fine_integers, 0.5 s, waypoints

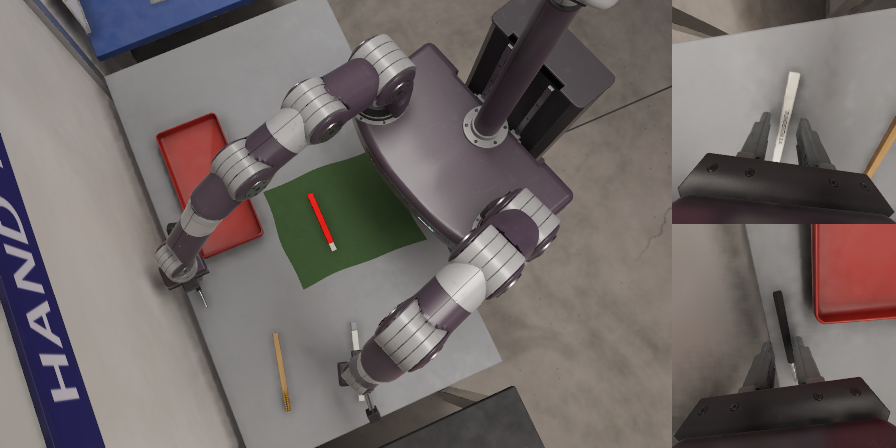R 607 -203 32, 11 -3 -99, -97 22 -11, 29. L 434 213 36, -1 0 -100, 83 -55 0, 38. Base. Camera 449 173 1462, -13 -18 -98, -78 63 -1
60681,-20324,3151,-19135,24053,-1400,2901,43400,21292,3562,-27677,-14858,97,3796,0,0,0

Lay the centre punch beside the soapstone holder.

60506,-20207,1137,-19138,24045,-1411,2901,43406,21297,3556,-27676,-14859,99,3796,18,14,1
